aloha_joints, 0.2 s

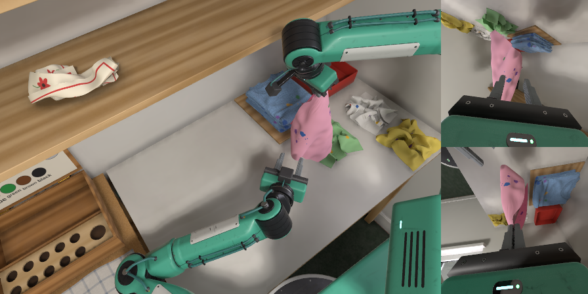R joints 150 24 -122 97 125 -107 138, 496 -194 381, 4 -46 -89, 100 8 0, 3. L joints 69 25 -69 139 23 -67 58, 444 -91 216, 58 -78 -25, 80 60 0, 41. Torso joints 474. Base. Camera 134 279 938, 52 -26 -81, -53 -84 -7
[1.210, 0.434, -1.210, 2.430, 0.408, -1.161, 1.013, 0.37, 2.626, 0.414, -2.132, 1.702, 2.175, -1.870, 2.416, 0.02, 0.474, 0.000, 0.000, 0.000]

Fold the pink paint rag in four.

[1.213, 0.404, -1.211, 2.417, 0.398, -1.187, 1.018, 0.37, 2.629, 0.416, -2.142, 1.699, 2.186, -1.878, 2.443, 0.00, 0.474, 0.000, 0.000, 0.000]
